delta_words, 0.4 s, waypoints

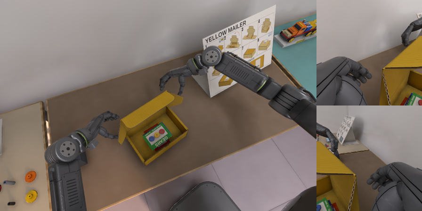R 32 605 380, -29 79 -54, -92 -7 40, 60, tips 12 3 104, 18 75 105, 3 75 105, -10 76 102, -23 77 91. L -171 606 231, 60 79 13, 12 7 -99, 60, tips 12 -3 105, 18 -75 106, 4 -76 105, -10 -76 102, -23 -76 91. Base. Camera 793, -2 89 46, 100 3 0

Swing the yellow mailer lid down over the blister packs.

R left 13 down 9 near 48 tipaway 1 tipleft 2 open 1t501500500i500501500m500500500r500500500l500500500 L right 49 down 9 near 1 tipaway 2 close 1t501500500m500500500r500500500l500499500
